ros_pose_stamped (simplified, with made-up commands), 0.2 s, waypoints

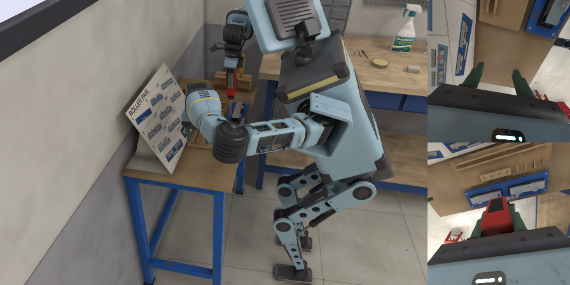R 408 -48 238, 0 0 -100, -1 -100 0, 42. L 492 203 111, 0 0 -100, -100 1 0, 62. Base. Camera 210 1278 951, 16 -78 -61, -98 -21 1
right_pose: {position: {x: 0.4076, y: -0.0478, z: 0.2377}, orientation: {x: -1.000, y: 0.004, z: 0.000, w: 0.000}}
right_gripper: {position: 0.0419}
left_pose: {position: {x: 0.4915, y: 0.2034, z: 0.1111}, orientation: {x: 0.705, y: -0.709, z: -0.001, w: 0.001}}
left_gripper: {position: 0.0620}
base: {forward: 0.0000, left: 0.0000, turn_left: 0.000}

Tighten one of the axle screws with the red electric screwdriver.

right_pose: {position: {x: 0.3959, y: 0.0041, z: 0.2347}, orientation: {x: -1.000, y: 0.003, z: -0.001, w: 0.003}}
right_gripper: {position: 0.0317}
left_pose: {position: {x: 0.4915, y: 0.2034, z: 0.1113}, orientation: {x: 0.705, y: -0.709, z: 0.000, w: 0.001}}
base: {forward: -0.0001, left: 0.0001, turn_left: 0.000}
